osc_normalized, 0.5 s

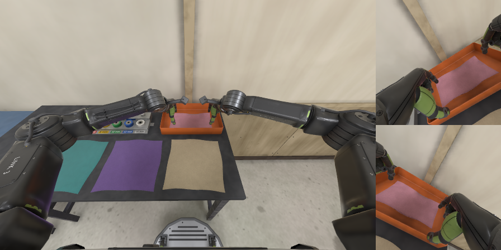R 586 -115 961, 11 15 -98, 99 0 11, 46, tips 15 5 125, 15 88 126, 6 44 74, -10 40 66, -22 39 59. L 587 68 960, 10 -16 -98, -99 3 -10, 46, tips 15 -5 125, 15 -88 125, 6 -44 74, -10 -40 66, -21 -39 60. Base. Head 0 46. Camera 105 0 1394, 69 0 -72, 0 -100 0

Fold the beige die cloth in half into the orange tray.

[-0.437, -0.033, -0.026, 0.003, 0.074, -0.024, 0.05, 0.000, 0.000, 0.000, 0.000, 0.000, 0.000, 0.000, 0.000, 0.000, 0.000, 0.000, 0.000, 0.000, 0.000, 0.000, -0.417, -0.013, -0.018, 0.000, 0.074, -0.024, 0.04, 0.000, 0.000, 0.000, 0.000, 0.000, 0.000, 0.000, 0.000, 0.000, 0.000, 0.000, 0.000, 0.000, 0.000, 0.000, 0.000, 0.000, 0.000, 0.000, 0.000]
